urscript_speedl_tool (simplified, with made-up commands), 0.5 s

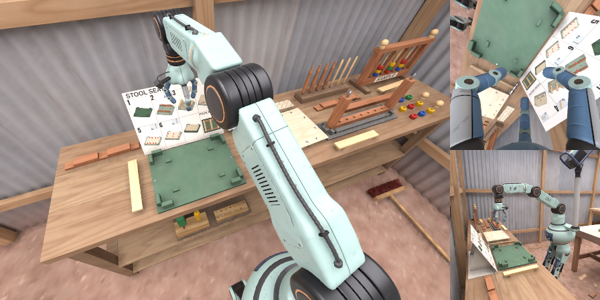R -150 459 604, 0 100 -1, -41 1 91, 69, tips 0 -43 147, 37 21 147, -37 21 147. Base. Head -21 51. Camera 1559, 0 78 62, 100 0 0

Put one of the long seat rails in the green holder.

speedl(in_tool([0.009, 0.007, 0.040, 0.01, 0.01, 0.03]), a=5)
rq_move(130)
set_thumb([0.000, 0.000, 0.000])
set_index([0.000, 0.000, 0.000])
set_middle([0.000, 0.000, 0.000])
set_base([0.000, 0.000, 0.000])
set_head([0.00, 0.00])
